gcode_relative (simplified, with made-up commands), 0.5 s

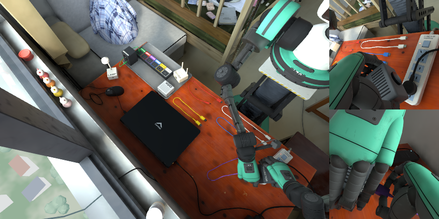R 567 137 95, -23 25 -94, 71 71 1, 6, tips 17 33 107, 18 62 108, 7 45 63, -10 43 56, -22 42 51. L 520 187 121, 2 0 -100, 74 67 1, 69, tips 18 -5 124, 22 -90 126, 5 -90 125, -12 -89 122, -27 -91 108. Base. Camera 843 -87 878, -27 -31 -91, -70 71 -3

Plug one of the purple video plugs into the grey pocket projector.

T1 G91 G1 X0.6 Y-3.2 Z2.0 A3.7 B-4.2 C1.3 S0.0
T2 G91 G1 X0.0 Y0.0 Z0.0 A0.0 B0.0 C0.0 S54.3
T2 M100 (thumb) -1.6 0.1 0.0
T2 M100 (little) 1.6 -1.3 0.2
